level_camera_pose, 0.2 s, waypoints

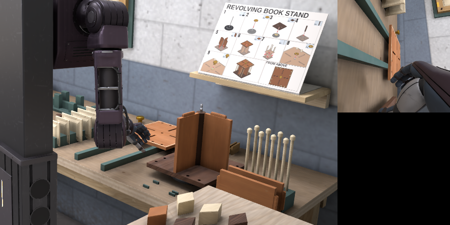R -54 613 1712, 64 75 15, -5 -15 99, 50, tips 13 8 104, 18 70 106, 3 71 105, -11 71 102, -23 73 92. Base. Camera 696, 2 27 96, 100 -6 0
R487653678564575515495485599050t500500500i500500500m500500500r500500500l500500500 B500500500

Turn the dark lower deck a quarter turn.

R490661677566573519496479598050
